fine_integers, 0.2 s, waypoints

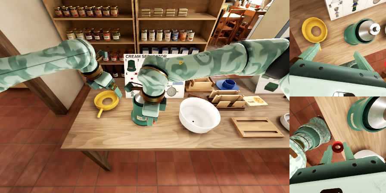R 388 -24 211, 0 1 -100, 99 -17 0, 34. L 521 163 239, 27 -16 -95, -52 -85 0, 110. Base. Head 0 46. Camera 153 0 579, 70 0 -72, 0 -100 0
38849,-2414,21137,-24012,-20185,-83,3413,52102,16304,23949,29113,-8175,4713,10988,0,0,0,11,8008

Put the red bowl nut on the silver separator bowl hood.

42696,-3438,25209,-19176,-24899,17,2439,50722,11958,22048,26350,-8765,9363,11000,10,3,0,9,8012
